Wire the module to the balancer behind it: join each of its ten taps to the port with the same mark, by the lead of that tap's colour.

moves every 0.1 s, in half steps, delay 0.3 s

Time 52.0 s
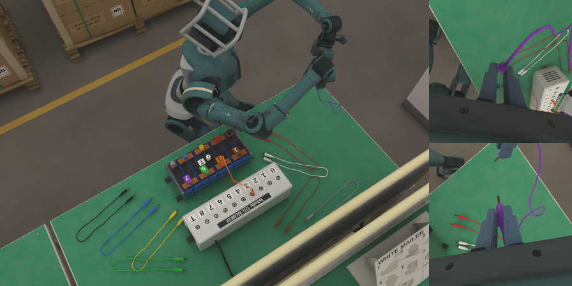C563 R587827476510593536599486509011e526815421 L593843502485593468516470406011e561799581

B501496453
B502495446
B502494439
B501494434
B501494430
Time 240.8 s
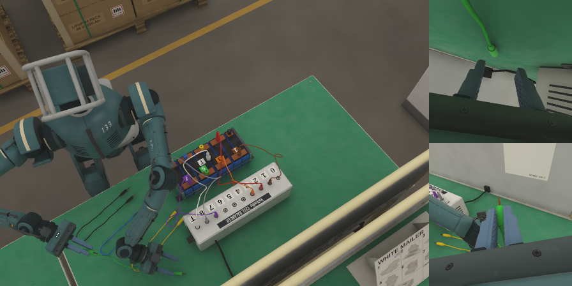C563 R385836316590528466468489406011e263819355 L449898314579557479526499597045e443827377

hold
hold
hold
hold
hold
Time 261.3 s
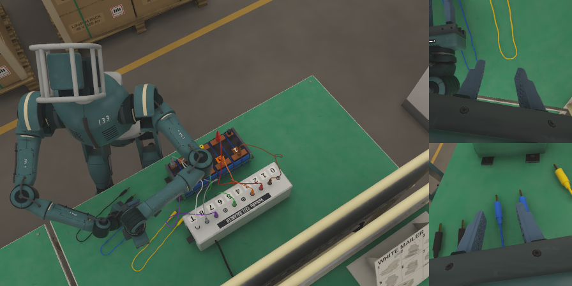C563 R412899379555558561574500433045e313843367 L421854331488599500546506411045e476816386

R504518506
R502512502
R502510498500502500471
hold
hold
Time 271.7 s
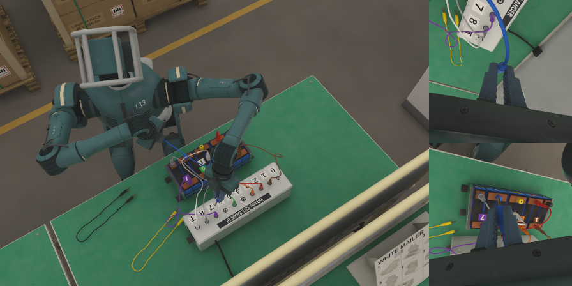C563 R439830421516594530549466580011e359790380 L494824358488595471578491438011e524785443

hold
hold
hold
hold
hold
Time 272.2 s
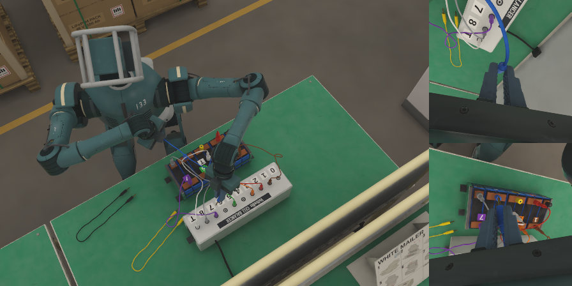C563 R439830420516594530549466580011e359790380 L493824358488595471578491438011e524785443

hold
hold
hold
R506498498492492493500 L511510491508482499500
R512496495485482489500 L523522482518460499500
R517494493481476483500 L532530476524444500500e478500450
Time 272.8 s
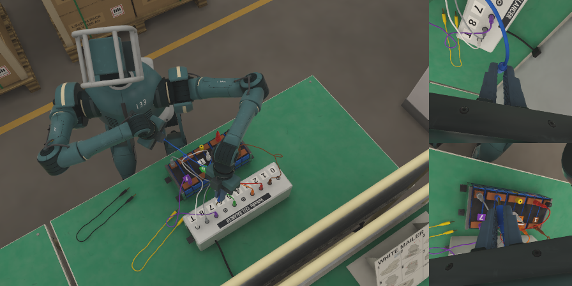C563 R439830420516594530549466580011e359790380 L493824358488595471578491438011e524785443

R518492495479474478500 L536536475526436500500
R520492497480474476500 L534538472528432504500
R522492502482474475500 L530536474526430506500
R524494504486476473500 L528538480526430508500e476526446
R524500506488476473500 L523540484523430510500
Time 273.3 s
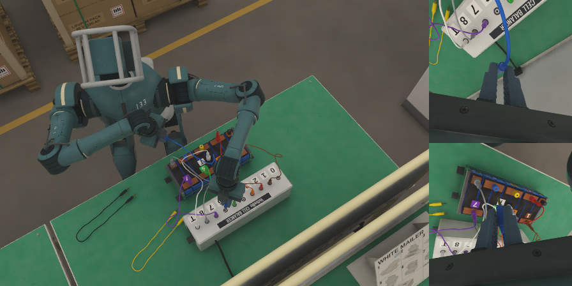C563 R443829419526595520528473592011e360789380 L501831352497599488597500478011e517784430

R524506508492474475500 L521546483523430512500
R521512510496474476500 L517552485525432514500
R521536512494480477500 L502554504531436518500
R523562512487488481500 L484550531538444523500
R521586512481500485500 L466538558540460525500
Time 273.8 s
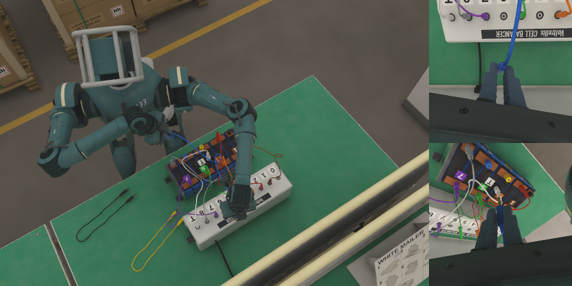C563 R449829421544588518499481598011e358796377 L507842347488599508590507544011e511793416

R518600507479508488500 L457534571536474527500
R512604505482510493500 L461544561528484522500
R508598503488508495500 L475556542519492515500
R504576498494506498500e518522499 L486552521509496509500
R500550498496502500500e512514501 L493540510
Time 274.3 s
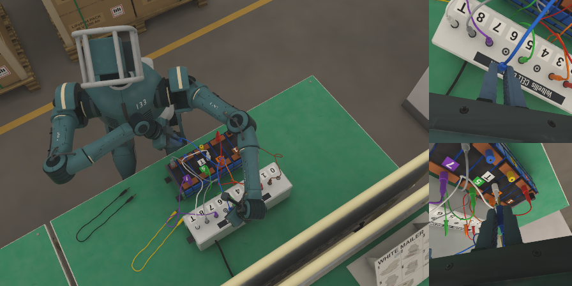C563 R454850424556582507493496600011e362802376 L500855359460587531564502577011e515802417

R500524500 L498522504500500500500
hold
hold
hold
hold
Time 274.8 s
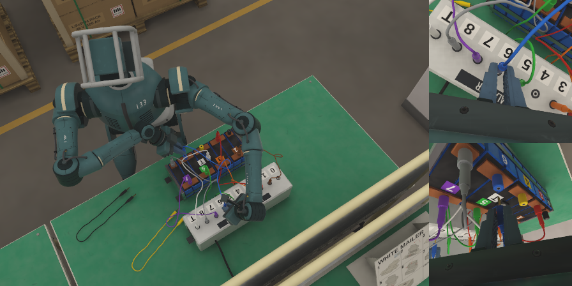C563 R455865424557582502496500600011e366807376 L498865364455582535561500579011e517807418

R498508500 L500508500
R496518502 L500516500
R498518502 L500516500
R500514502 L500512500
R500512500 L500510500
R500510500 L500510500
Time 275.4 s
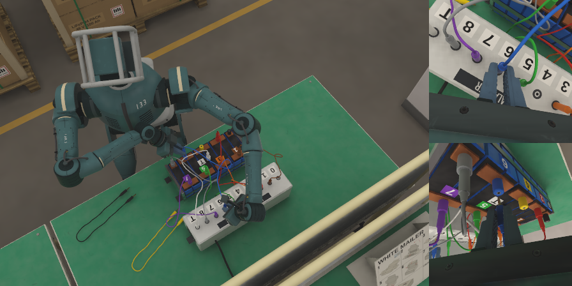C563 R455867424557582502496500600011e366808376 L498868363455582535562500579011e517808418

L500508500
R500504498
hold
hold
R500510498 L502510500
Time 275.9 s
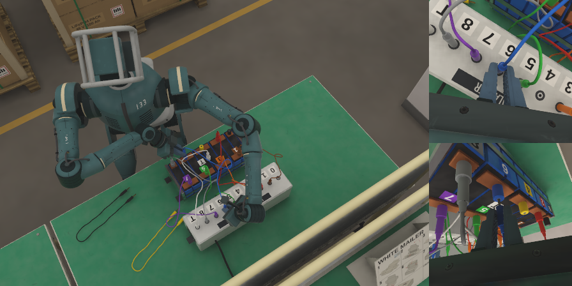C563 R454869425557582502496500600011e366809376 L498870364455582535562500579011e517809417

R500518498 L502520500
R500522498 L500526500
R500522498 L500528500e496504494
R500526498 L500534500
R502530498 L500540500
R500526498 L500534500
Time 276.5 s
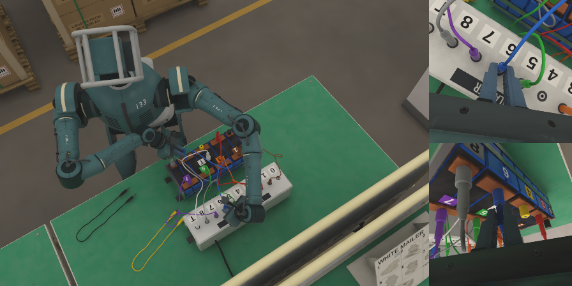C563 R454872425558581502496500600011e366812376 L498871364454582535561501579011e517809417

hold
R500526498
hold
L500530502
R502516498 L500518500
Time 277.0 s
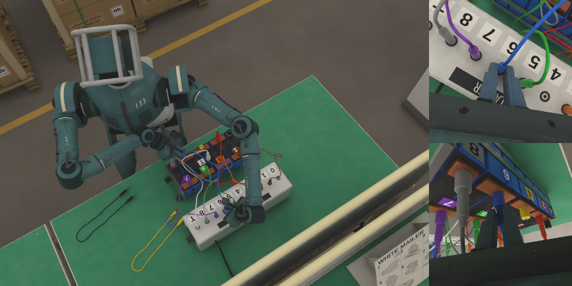C563 R454873425560580502496500600011e365813375 L498873363454581535562501579011e516810416

R502504498 L500506500
R502500498 L500500500
R502496498 L500498500
hold
hold
R500496498498502500510 L500498500500500500510
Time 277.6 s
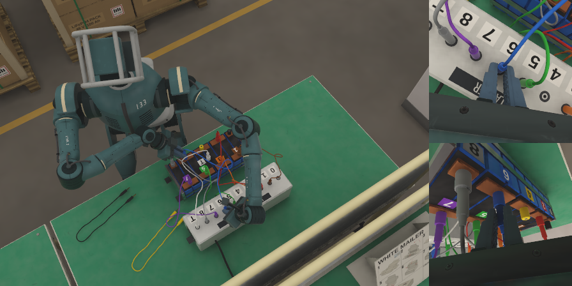C563 R454873425558582503496500600010e366812376 L498873363455582535561500579011e517810417

hold
R500498500500500500500
hold
R490486499 L506486494
R472460500 L521460483
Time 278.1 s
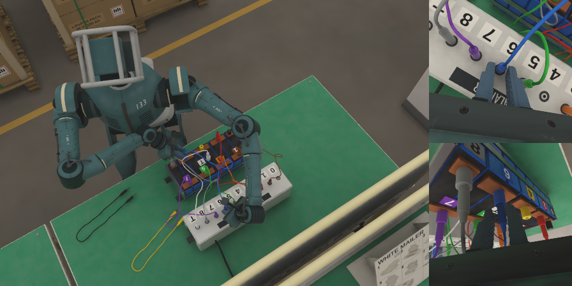C563 R455872424557582502497500600020e367811376 L498873363455582535561500579021e517809417

R454434497504500502500 L530446470496498496500
R442414492511500509500 L531450462491496491500
R445414486515502515524 L521464463487494489524
R455432481517506517500 L510484469487492487500
R471458484515504515500 L504498478489494489500
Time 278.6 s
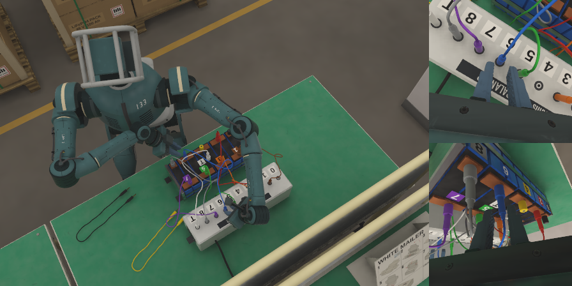C563 R447861424556583504497498600020e356802375 L503864359456584533561501580021e513807413

R487482491
hold
hold
hold
hold
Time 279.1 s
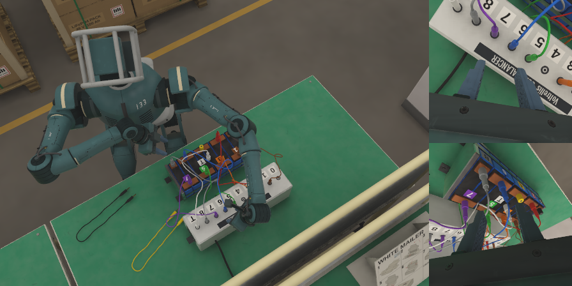C563 R439848420547588511500487599044e348798376 L505861353462589523557503582045e513804414

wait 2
R482496477499520510500 L499498490498498496500
R462492449500540522500 L495496480497498492500
R447492428504554532500 L492492471493498489500
R438496415507562539500 L488490469493496487500
R435496407513566539500 L482488471495494488500
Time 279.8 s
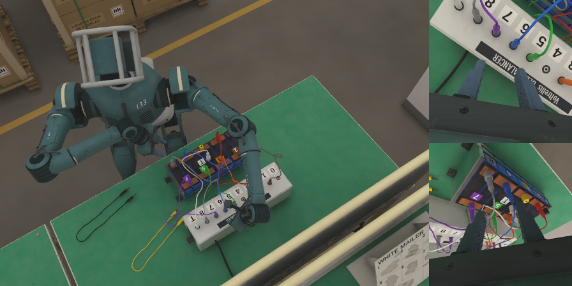C563 R435848415541591505516488598044e346795377 L504860351464591522557502582045e511804413

R435496407520566535500 L478486474495496488500
R438502407526566534500e476500502 L474486478495496490500
R446512410530564530500e484508499 L469486482497496490500
R458528413534564525500 L467486484497496490500
R470546420537566521500 L467486484497496490500
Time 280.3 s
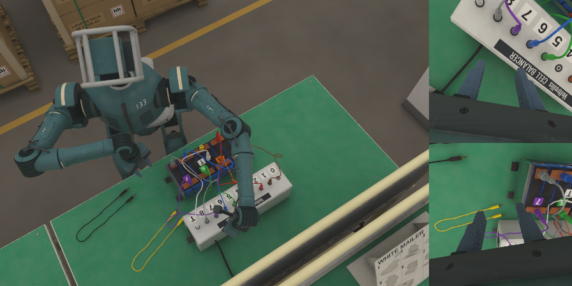C563 R418847390508600505572491568044e339791378 L499857344474595516553501585045e507801410

R481566426537566517500 L465488485497494490500
R493578433539564511500 L465486485497494492500
R502588440542562505500 L463486485499496492500
R514592447540562501500 L463486485499496490500
R531594456540562497500e525584492 L461486487497496490500
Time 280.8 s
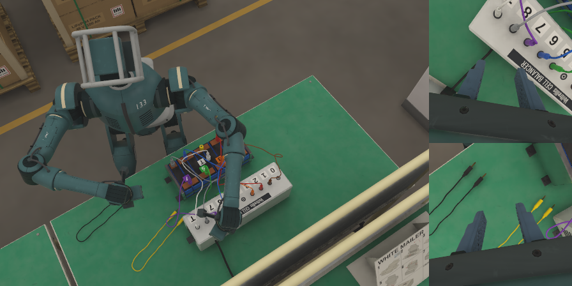C563 R411861369503592538599493510044e339805374 L490853339482598512549498587045e502796408

R549592465541560491500e536588497 L459486489497494490500
R570586481539554489500 L459488491497494490500e479490490
R586576498535546486500 L461490491497494490500
R593560519525534488500 L464490493497496492500
R588548534517524489500 L468492494499496492500
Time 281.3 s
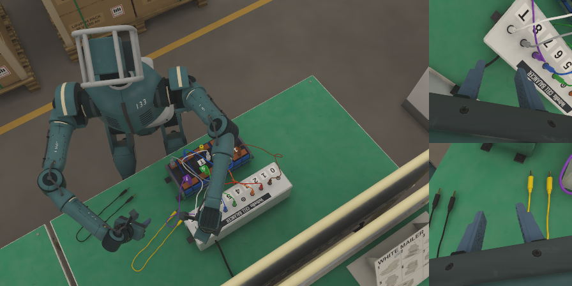C563 R421886358534570562588498453044e348829373 L479849336491599509545496589045e496792405

R567530539509514493500 L476494496
R540518531 L486498497498498496500
R519506517500500498500
L498500500500500500500
hold
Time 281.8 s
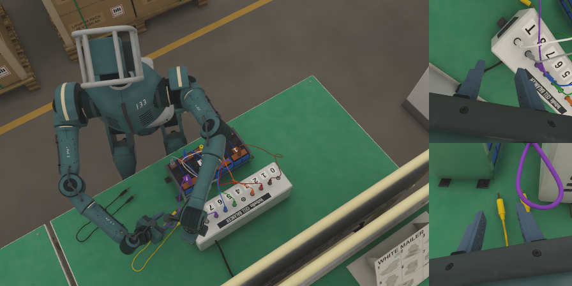C563 R440897366552557563577500437044e356842376 L471847334498600507541495591045e491790403

hold
R505516512500498500490
R512530523498498500482
R511534521498498502500
R507528511500498500500
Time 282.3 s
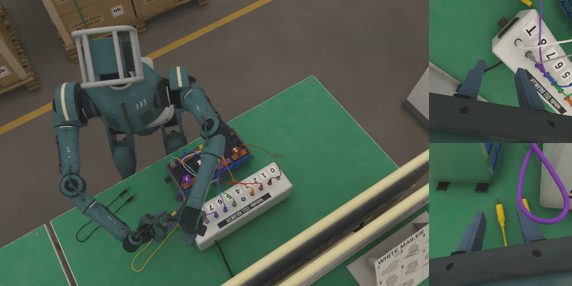C563 R441899368551557564578500437040e357843377 L471847334498600507541495591045e490790403

R504520506
R500512502
hold
hold
hold
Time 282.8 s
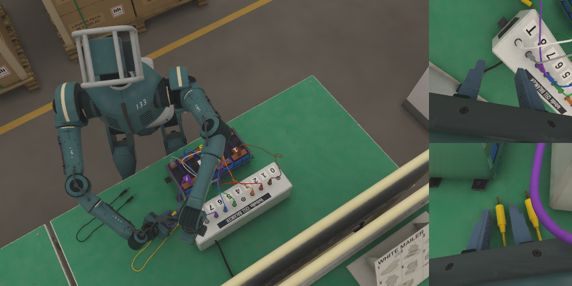C563 R443905371551557565579500438027e360846378 L471847334498600507541495591045e491790403

R500504500500500502474
hold
hold
hold
hold
hold
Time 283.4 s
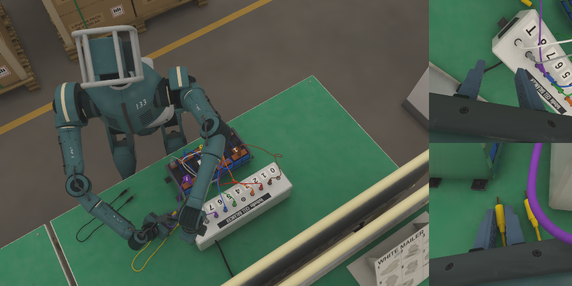C563 R443905371551557565579500438011e360846378 L471847334498600507541495591045e491790403

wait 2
R479486482500500500500 L490498497485512491500
R458468465500502498500 L476494492467526484500
R446456464504506494500 L463490489451538478500
R443458478509508491500 L453490485441544480500
R440464492511512487500e416492496 L441492482435548483500e533476538
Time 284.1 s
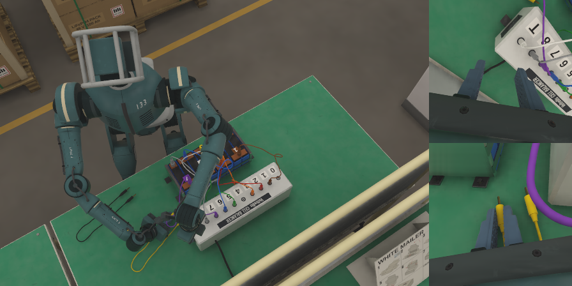C563 R439902367551557564578500438011e356845377 L469847334504600495550502587045e493786406

R440470504513514485500 L429494479437548487500e526490526
R437476512513512483500 L419502478440540492500e510504505
R433480515515512483500 L413516482448528492500e491518481
R430484521515514483500 L413536488461506489500
R432486523515514481500 L416552496471480488500
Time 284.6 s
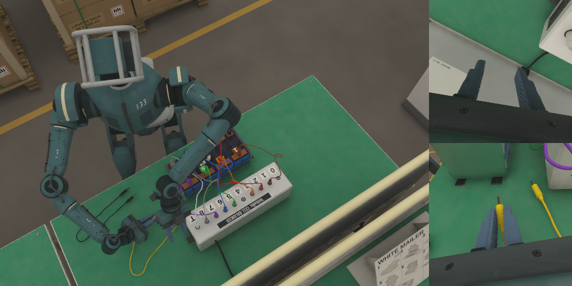C563 R423892365564543563571497430011e333844377 L452845328505579439581532549045e499780414

R432490529515514481500 L427568511483454487500
R434492531513516483500 L442576528497434490500e352546433
R440492532511516485500 L466576550508424495500e369552452
R444492530511514485500 L487570567518422499500
R452492529511514487500 L507570577524420502500
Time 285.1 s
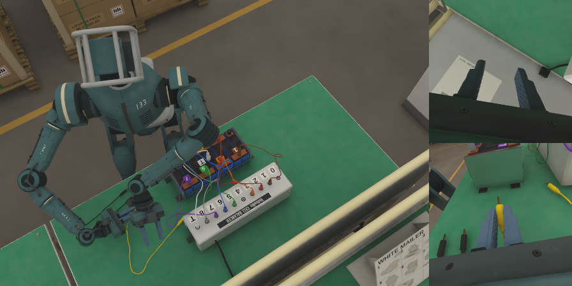C563 R404889372579523557559497419011e309848388 L431861330531563429571534561045e472789398

R456490529509512489500 L518572578526420500500
R464486527507510490500 L529576570527424490500
R472486526505508492500 L540580563527428482500
R480484527504502494500e474484520 L556580552526438476500
R486480525 L565572541522452476500
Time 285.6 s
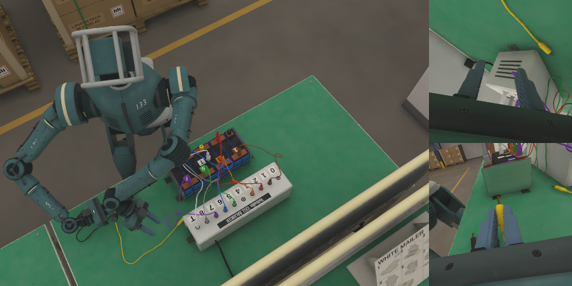C563 R391886380587509548548498412011e293848401 L433881349569571483510515598045e454808391

R493484518502498498500 L558550528513472483500
R497490512 L545526515505488492500
L526508506
L508502501500500500500
hold
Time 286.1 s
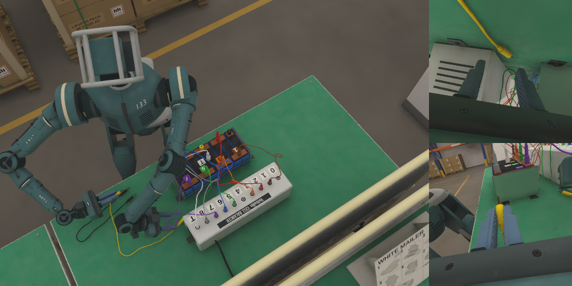C563 R387882386588505547547499412011e289845405 L448897360579557522473500596045e451827391

hold
L500500500
hold
L506508502
L516520507500498500500
L518528507500496500490
L514528505
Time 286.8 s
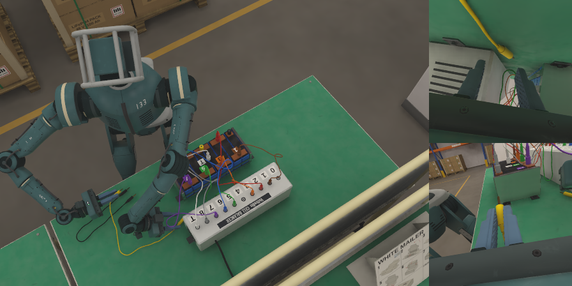C563 R387882386588505547547499412011e289845405 L449898360579558522473500596045e453827391

L508522503
L502516502
hold
hold
L500504500500500500466
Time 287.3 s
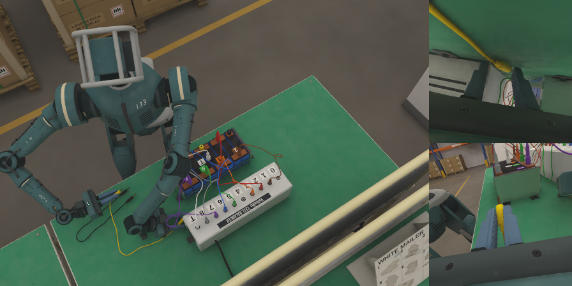C563 R388882386588505547547499412011e289845405 L452904361578557524471500596035e454831391

hold
hold
hold
hold
hold
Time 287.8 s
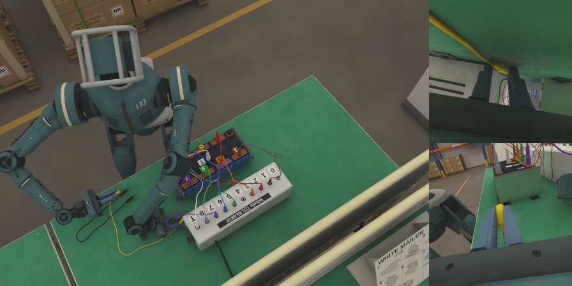C563 R387882386588505547547499412011e289845405 L452904361579557524471500596014e454831391

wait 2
R507482511491486507500 L475488484498504504500
R515462521483472515500 L448472466495508510500
R518448529475464518500 L436450445493514520500
R518444531469460518500 L439438427488522529500
R520442532465458516500 L452424418486528533500
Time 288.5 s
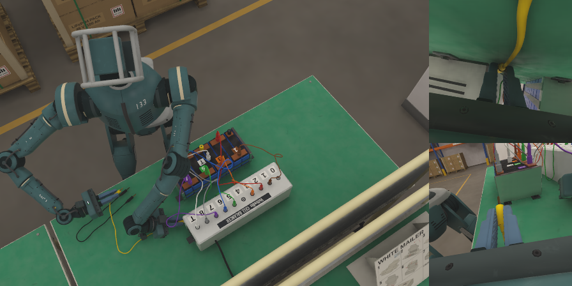C563 R389879387584511553554497416011e290842402 L448902359578559522473501596011e450830391

R522444528463458513500 L468416419488530533500
R526444526463458509500 L487408425488528531500
R530444524462456505500e556450448 L505404434488526527500
R532444522460454501500 L522398445490526521500
R535446521460454499500 L535396456493524518500
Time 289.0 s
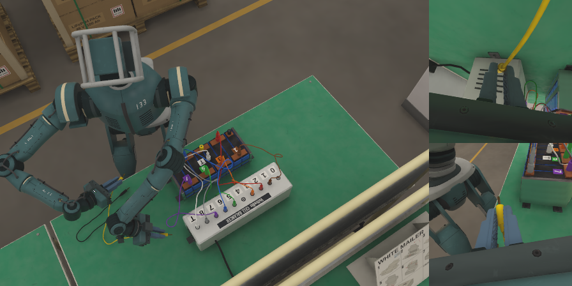C563 R394864395556542572582484445011e298832390 L435883339561579499494506600011e453813391

R539448519460452495500 L546398467495522516500
R543448519458450493500 L558402478497520514500
R549448520459448489500e588438470 L569406491497518514500
R555448520457448487500 L576412501499516514500
R563452521457446483500 L583422512503516516500
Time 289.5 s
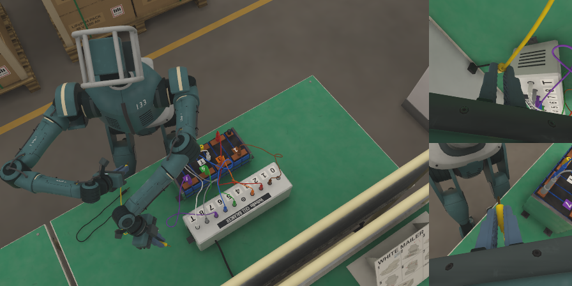C563 R403849401525569568596471495011e319817378 L444855327542588480515515598011e471796395

R567456521458444477500 L587432520505516518500
R573460521460444473500 L594442529505514520500
R576464526464444471500 L598452537507512521500
R580472528468444466500e573468511 L599464543506512523500
R584480530471444462500e565482511 L601476545506512523500e578508562
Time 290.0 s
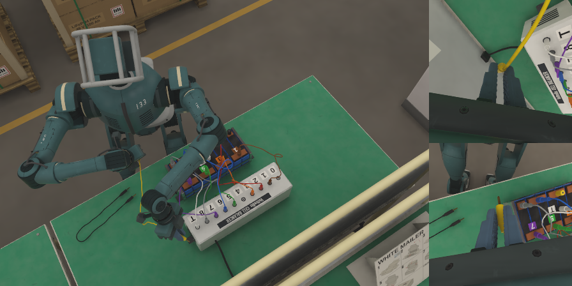C563 R420836407509590543577466555011e344802375 L466833329524594476528517594011e495787407

R586490536475446460500e562500508 L601490551508512525500
R587502542479446460500e560516506 L598504557510510527500
R587516544481448461500e556524506 L592524563516512531500
R585528546483450463500e554528508 L583540570522514534500
R579542548482458465500 L567556577529516536500
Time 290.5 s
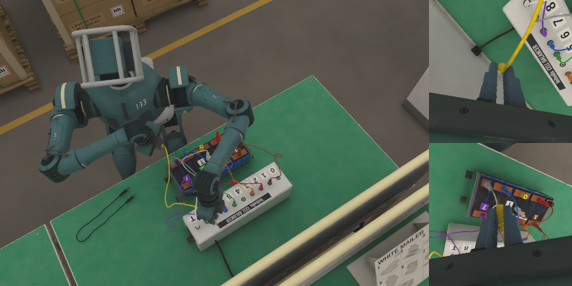C563 R442831416524594524525470592011e363800377 L494826342500598480535519592011e517792424

R571554547480466467500 L550570580533520538500
R561568542480474470500 L536582579535522537500
R551580538484482477500 L527592574536522533500
R538588529487488481500 L518598557532518526500
R525590520491492487500 L511596541523514518500
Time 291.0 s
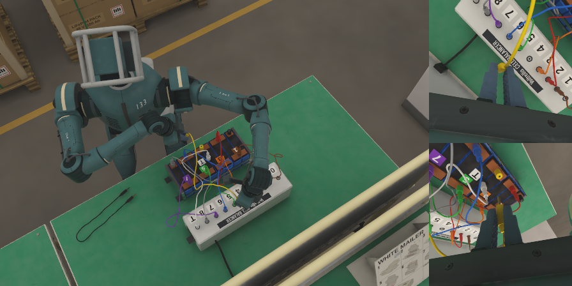C563 R464841429545587521478487597011e376808380 L512840362465594506544510589011e527805432

R511576511494496494500 L504576522513510509500
R504554504 L501552510
R500528500500502498500 L500526502502502500500
L500508500500500500500
hold
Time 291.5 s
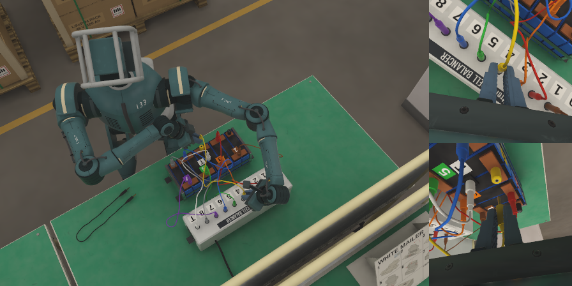C563 R472862435554582518468500595011e381817381 L516864374451582531555500584011e527815430

R500500500500500502500
hold
hold
R498508500 L500502504
R498516500 L498506506
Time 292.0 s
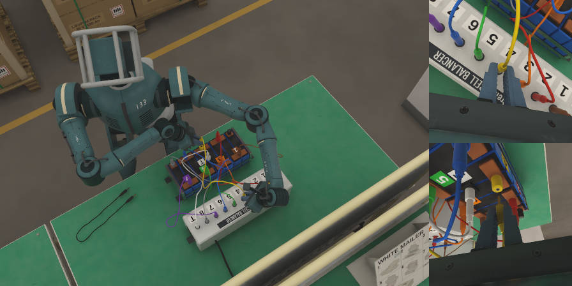C563 R472864435554582518469500595011e381818381 L516866374452582531555500584011e527816430

R500516500 L498508504
R500512500 L500510500
R500512500 L500510500
R500510500 L500510500
R500506498
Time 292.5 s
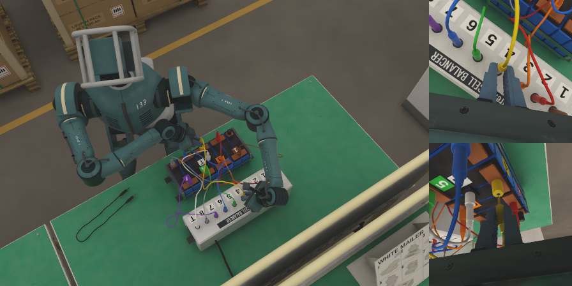C563 R472867435554582518469500595011e381819381 L515867375452582531555500584011e528816431

L500504500
hold
hold
R500510500 L500512500
R500520500 L500520500
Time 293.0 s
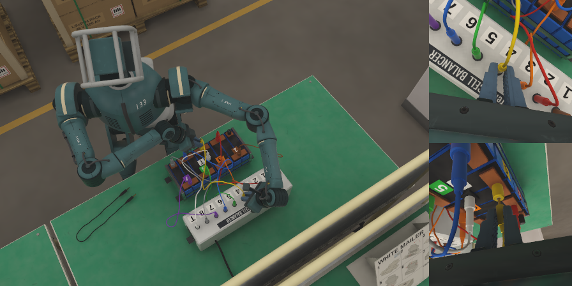C563 R471869435554582518469499595011e381820381 L516869375452582531555500584011e528817431

R500524498 L500526500
R500526498 L500528500
R500530498 L500534500
R502534498 L500540500
R502528498
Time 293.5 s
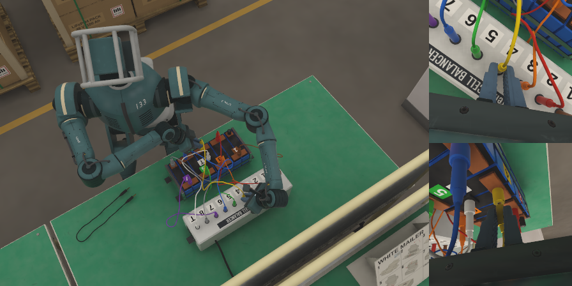C563 R471871435556581518469500595011e380821380 L516871375451582531555501584011e527818430

L502532500
hold
hold
R502516498 L502518500
R502506498 L500506500e503488508
R502500498 L500500500e504486506
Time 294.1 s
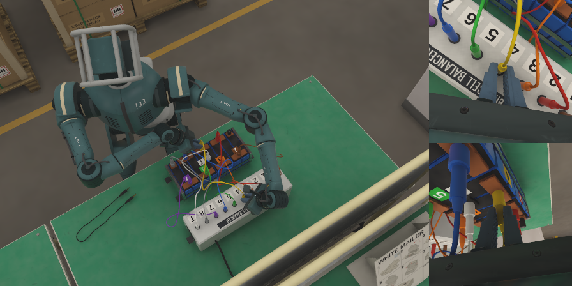C563 R471872435557580519469500595011e380822380 L515873375450581532555501584011e527819429

R502496498 L500496500e503496508
Le502496504
R502496498498500500500
hold
hold
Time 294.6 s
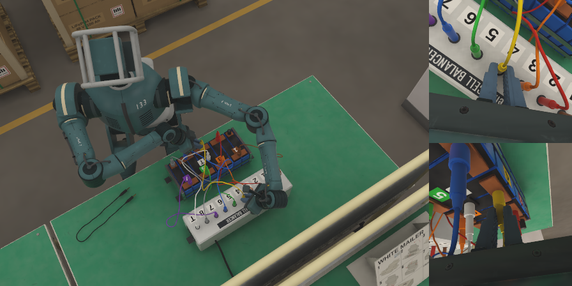C563 R471872435554582519469499595011e381821381 L515873375451581531554500584011e527817431

R502496498498500500510 L500496500500500500510
hold
hold
hold
R490486497 L510488495
